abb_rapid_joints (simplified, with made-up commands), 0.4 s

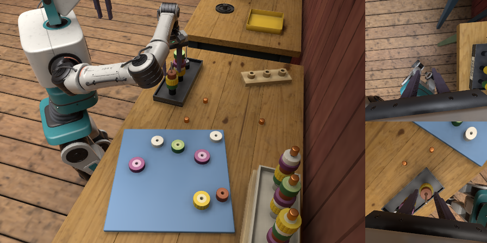R joints 116 43 -98 100 -70 96 -29, 447 -200 139, 1 0 -100, -100 7 0, 53. L joints 139 51 -93 121 -45 103 -54, 283 193 239, 1 0 -100, 79 -62 1, 40. Torso joints 380. Base. Camera 76 -1103 870, 29 62 -73, 91 -42 0
T_ROB_R: MoveAbsJ [115.8,43.3,-98.1,100.3,-70.0,96.0,-29.2], v10, fine, tool0;
T_ROB_R: g_MoveTo 52.9;
T_ROB_L: MoveAbsJ [139.3,50.5,-93.4,120.7,-45.4,102.7,-53.7], v10, fine, tool0;
T_ROB_L: g_MoveTo 40.3;
Set_torso [380.4];
Set_base [0.0,0.0,0.0];

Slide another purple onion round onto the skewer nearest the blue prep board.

T_ROB_R: MoveAbsJ [122.2,46.7,-93.7,97.9,-65.0,105.9,-31.8], v200, fine, tool0;
T_ROB_R: g_MoveTo 67.9;
T_ROB_L: MoveAbsJ [139.3,50.4,-93.4,120.7,-45.3,102.7,-53.6], v10, fine, tool0;
